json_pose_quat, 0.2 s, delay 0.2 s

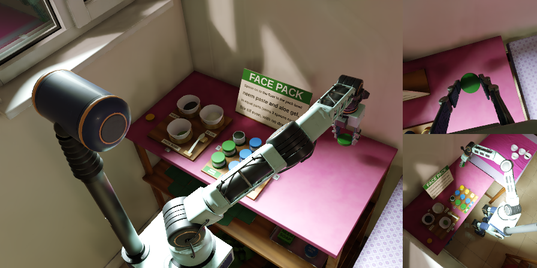R 694 -190 92, 21 -2 -98, -1 -100 2, 52. Base. Camera -275 -462 1146, 48 50 -72, 62 -77 -13
{"arm": {"position": [0.694, -0.190, 0.092], "rotation": [0.010, 0.994, -0.002, 0.106], "gripper": 0.052}, "base": [0.000, 0.000, 0.000]}

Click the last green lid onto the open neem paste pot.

{"arm": {"position": [0.654, -0.099, 0.092], "rotation": [0.007, 0.995, -0.002, 0.104], "gripper": 0.043}}
